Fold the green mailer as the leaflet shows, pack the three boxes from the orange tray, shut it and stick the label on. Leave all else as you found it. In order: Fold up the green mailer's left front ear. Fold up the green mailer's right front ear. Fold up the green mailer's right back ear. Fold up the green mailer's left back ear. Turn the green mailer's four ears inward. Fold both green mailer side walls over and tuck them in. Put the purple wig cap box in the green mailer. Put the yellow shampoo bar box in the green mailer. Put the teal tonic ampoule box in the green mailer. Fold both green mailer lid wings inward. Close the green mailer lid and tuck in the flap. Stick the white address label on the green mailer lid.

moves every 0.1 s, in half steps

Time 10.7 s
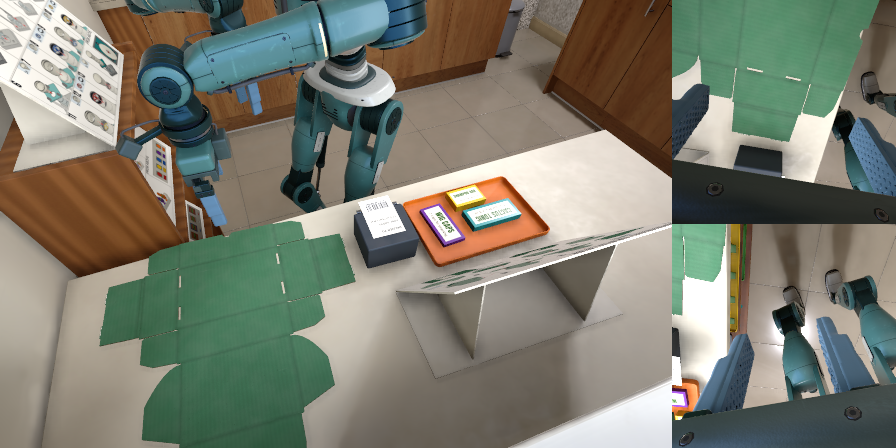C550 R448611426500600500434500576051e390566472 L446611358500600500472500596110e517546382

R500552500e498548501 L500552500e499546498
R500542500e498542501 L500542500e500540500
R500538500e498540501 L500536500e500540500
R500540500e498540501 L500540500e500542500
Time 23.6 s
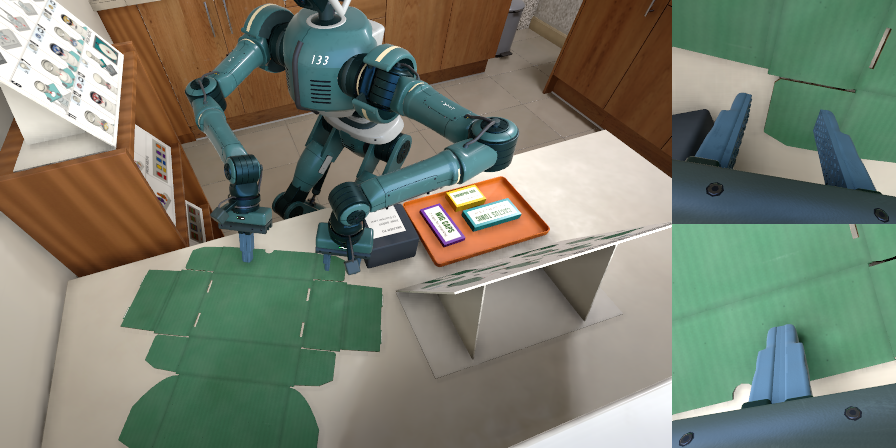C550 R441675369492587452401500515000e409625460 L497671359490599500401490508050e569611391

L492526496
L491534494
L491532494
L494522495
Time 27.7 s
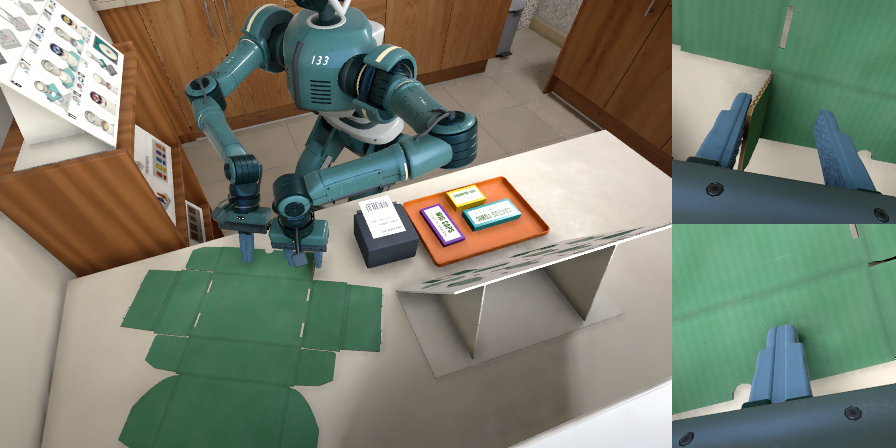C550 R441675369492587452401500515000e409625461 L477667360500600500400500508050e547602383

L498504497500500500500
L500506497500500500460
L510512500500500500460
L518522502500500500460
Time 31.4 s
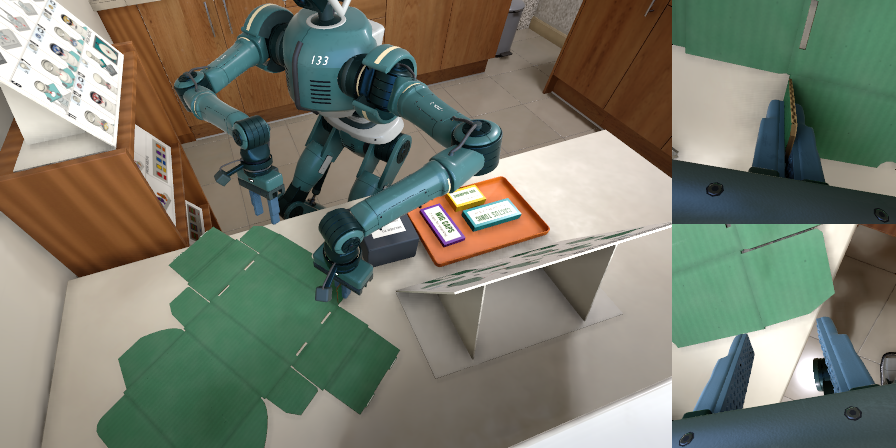C550 R451665394501597475423517562050e402622464 L499673345499600500419499559002e561609386

R517498542511524487500 L506502488499526498500
R517498542511524487500 L500502490500528500500
R517498542512524486500 L493502493500528500500e490494497
R513506535511522487500 L486502500500526500500e488488496
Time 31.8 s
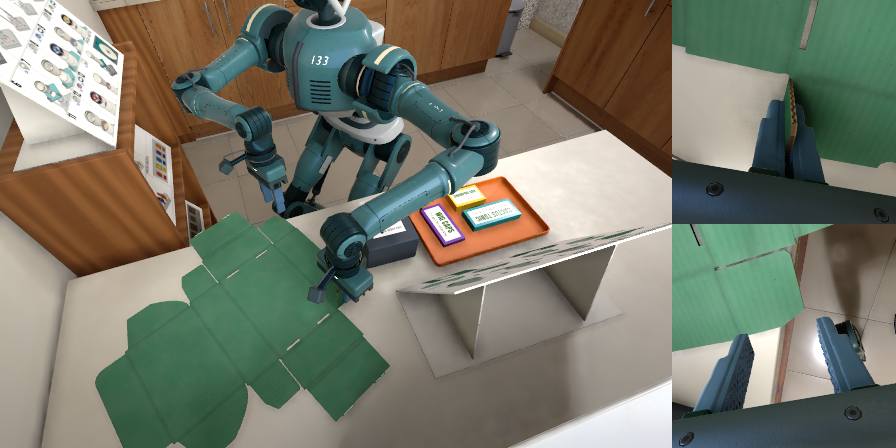C550 R455665403506598482438518576050e400624466 L499673342500600500433500574002e559608386

R502522523507516490500 L479502508502526499500e484492494
R495526511505510494500 L480502509502522499500
R497516502 L489502505
hold
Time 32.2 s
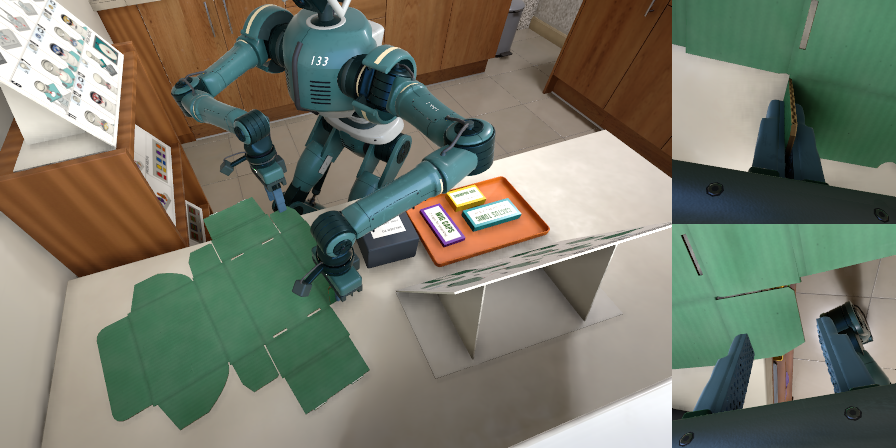C550 R455668407510598485445518582050e398628467 L496673344500600500444500583002e557607385

hold
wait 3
R498498501
hold
hold
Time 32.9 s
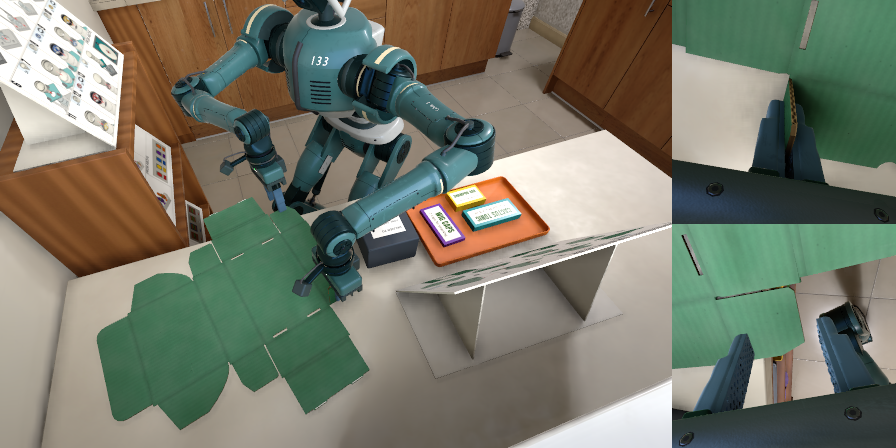C550 R455668407510598485445518582050e398628467 L496673344500600500444500583002e557607385

hold
R502514496
R503530490
R503536490
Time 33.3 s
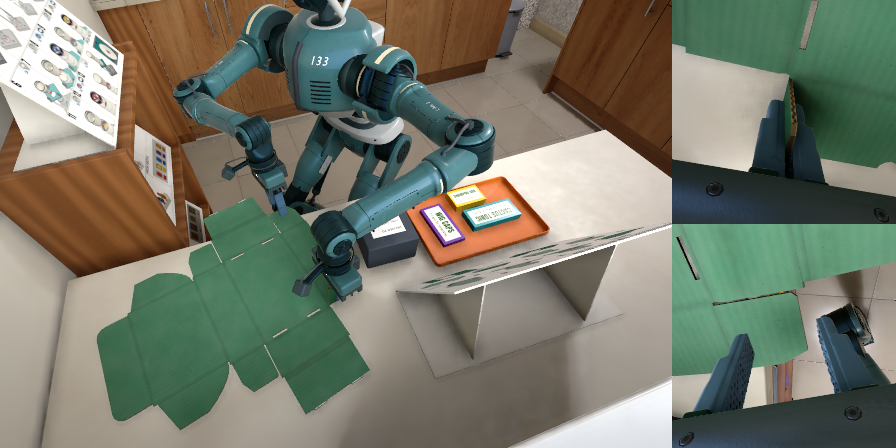C550 R455672406510598485445518582050e398629467 L496673344500600500444500583002e557607385

R503532490
R503520493 L500502500500500500500
R500508497
hold
hold
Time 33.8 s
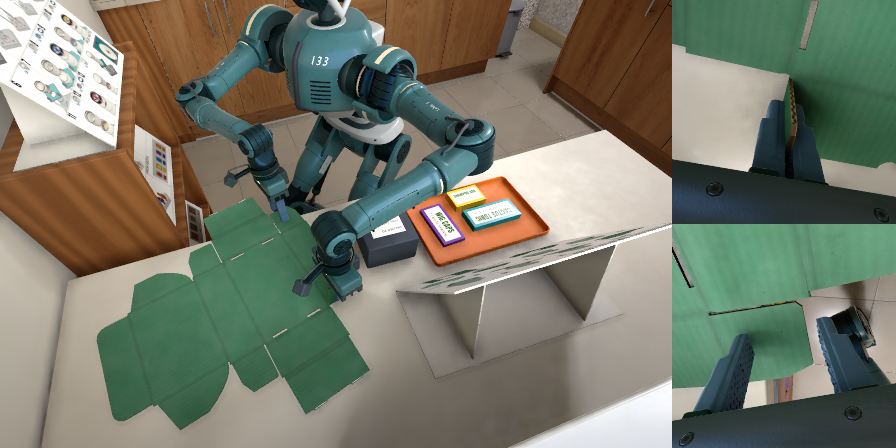C550 R456676405510598485445518582050e399631467 L496673344500600500444500583002e557607385

R502500496
R506500491
R509500489
R506498488
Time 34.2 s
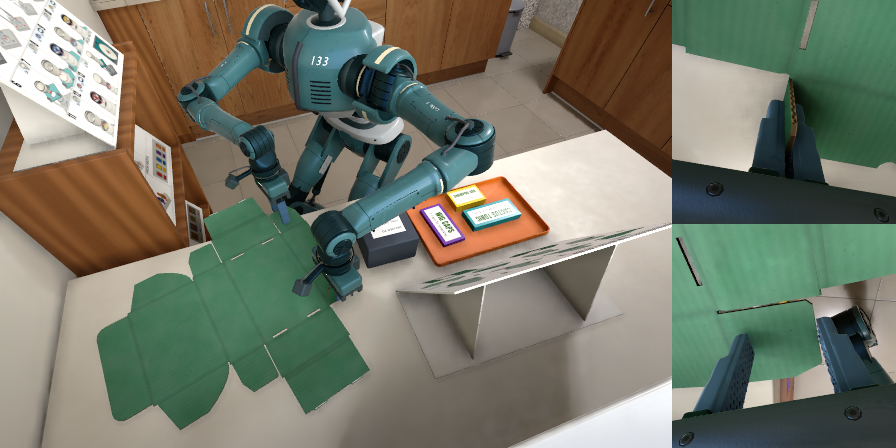C550 R457676403510598486445517582051e401631466 L496673344500600500444500583002e557607385

R504492492502500503500
R504486495505500504500
R505484497508500504500
R505480494505500504500
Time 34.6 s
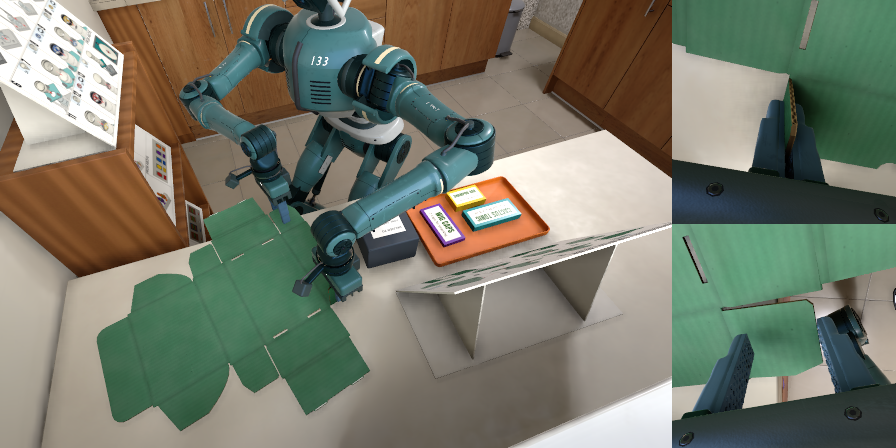C550 R457673402506599491445511583051e404628464 L496673343501600499444501583002e557607385

R509470489502500503500
R512458482500500500500
R519456474
R522458469496500498500
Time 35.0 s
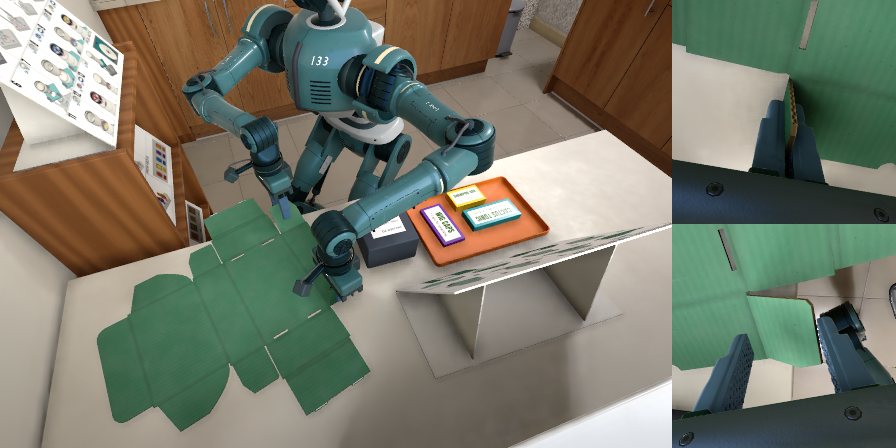C550 R460665399506599491445510583051e408623461 L496673343501600499444501583002e557607385

R526464464494500495500
R527472459490500493500
R529478455486500490500
R531486454482500488500
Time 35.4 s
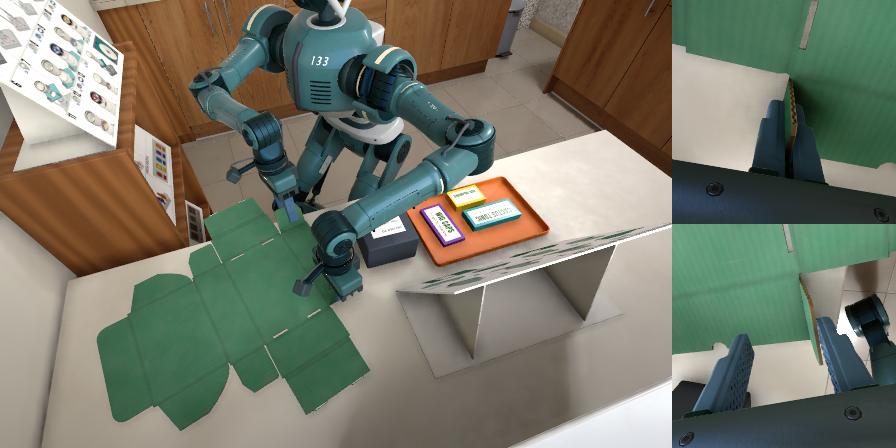C550 R465659390511598484445520581051e415620458 L496673344500600499444501583002e557607385

R532496452478500486500
R530508456476500483500
R523526464474500481500
R516540474473500482500
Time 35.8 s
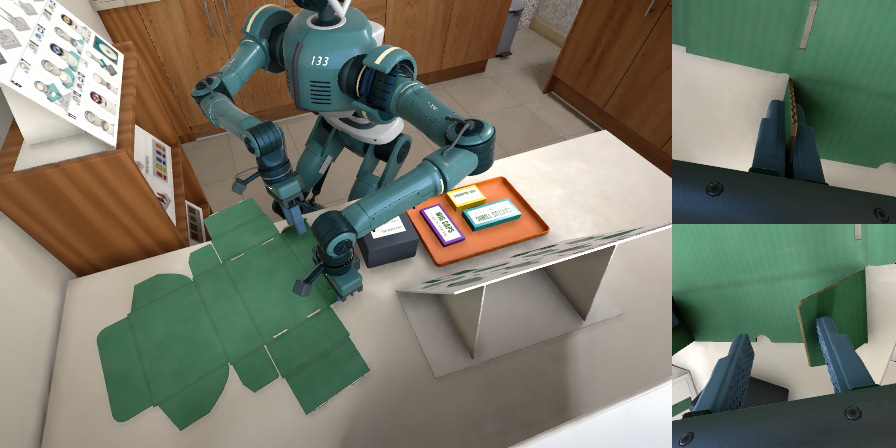C550 R471662381523591466449540576050e415624458 L496673344500600500444501583002e557607385

R510548486478500486500e474558516
R504548495486500490500e480548514
R502530499e490528510
R500512500e496512505
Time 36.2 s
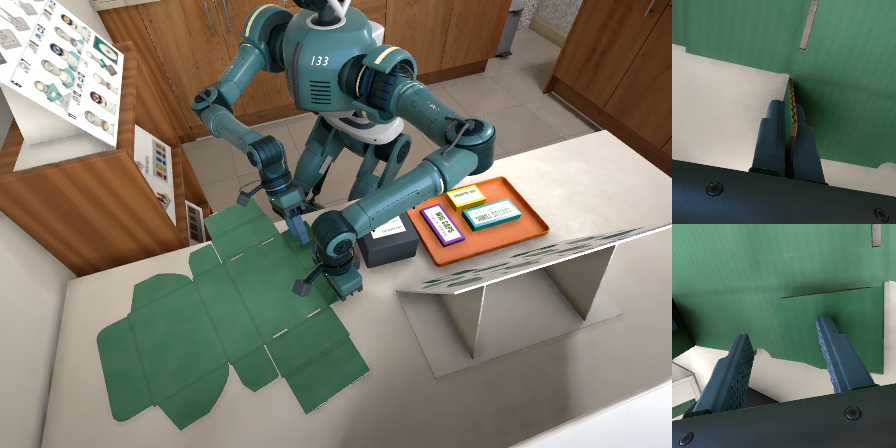C550 R472670380528587458451550572050e411633461 L496673344500600500444500583002e557607385

Re500500500
R500502500500500500500
hold
hold
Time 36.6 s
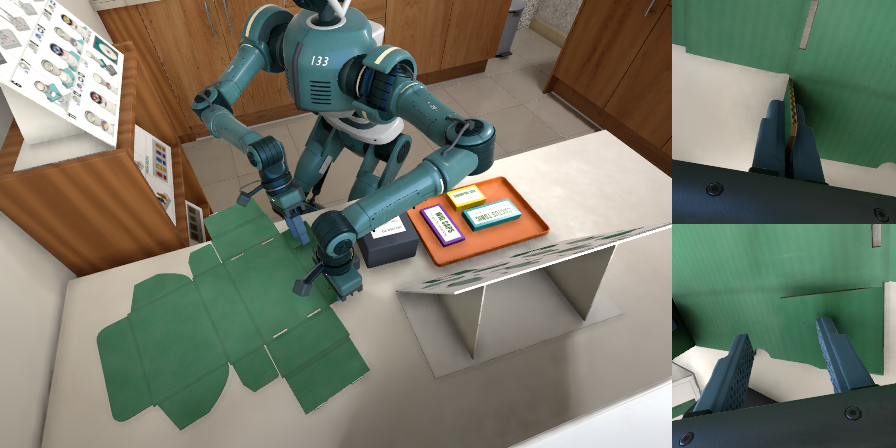C550 R472670380528586458451550572050e411633461 L496673344500600500444500583002e557607385

R495468506504500502500 L500502500500500500540
R489434515508500504500 L500494500500500500540
R482412527515500511500 L502456496503500500540
R469414536524500517500 L503416490504500502533
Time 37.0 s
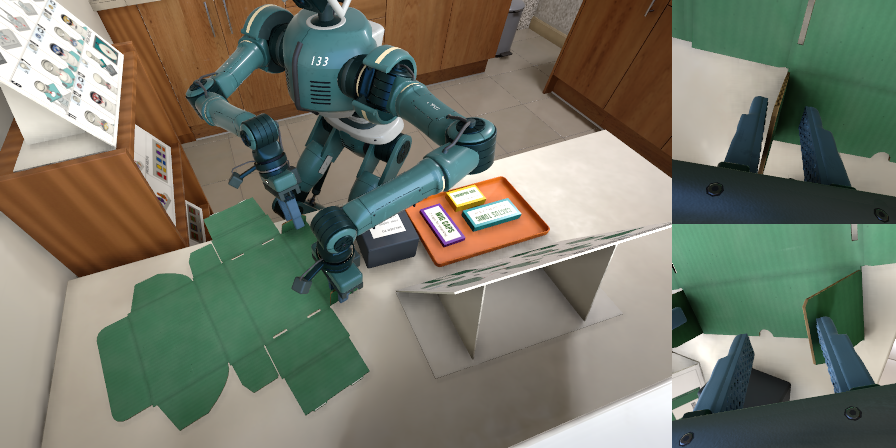C550 R469656384523591466449541576050e410625460 L496667343500600501444499583031e557607385

R444442549524500517500 L508410473509500506500
R421478558521500512500 L510426451513500508500
R410500559517500510500 L509456430513498508500
R414506556514500510500 L507486417509500506500
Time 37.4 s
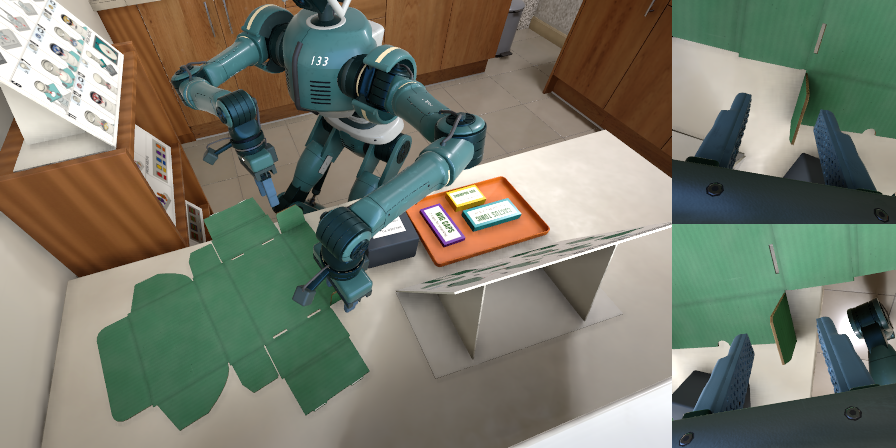C550 R453651396514597479446525580050e402618464 L498653331494599509444489582050e551603384

R420510549511500512500 L505504413503500508500
R421514544505500514500e450508533 L501510416498498511500
R417520539500502517500 L499518415492498516500
R409532530489506525500 L490532407479496522500
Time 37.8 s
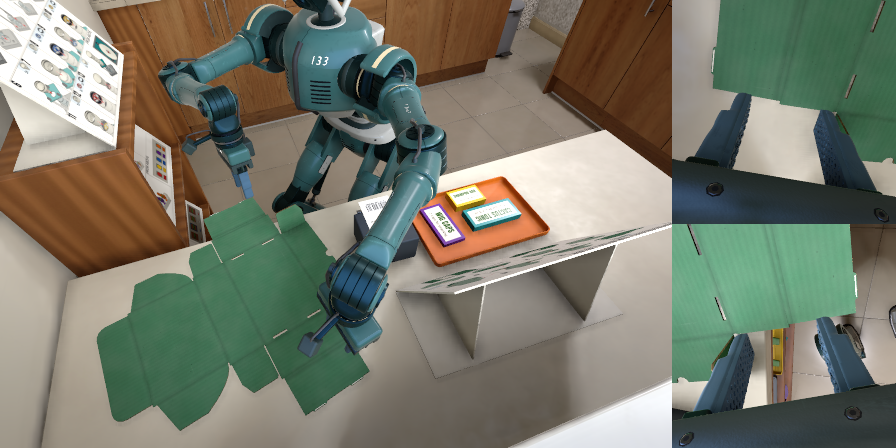C550 R435654405502598481445517582050e391619472 L498656313484598507445485582050e535606380

R406544523479508532500 L486546404471494528500
R428560517481506526500 L490562426476496522500
R455572510490502514500 L492574454485498513500
R476558505496500508500 L495560476492498506500
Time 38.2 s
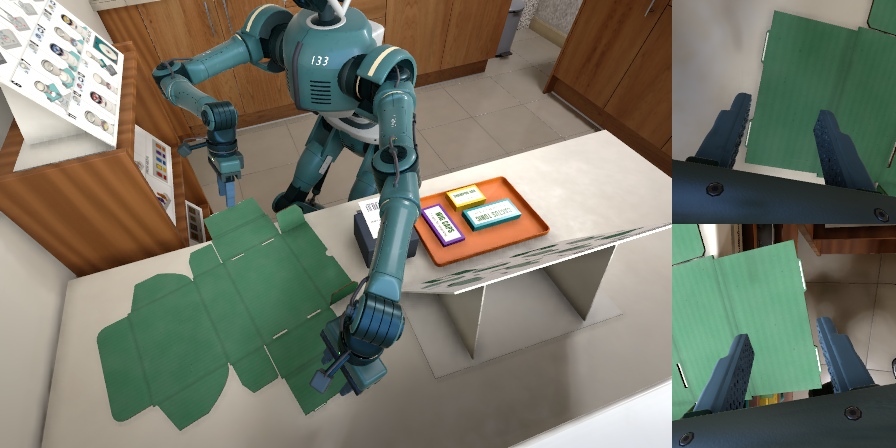C550 R422667409486594470445517581050e382623481 L496669300471595493445489582050e524616379

R490526503 L500528490
hold
hold
hold
hold
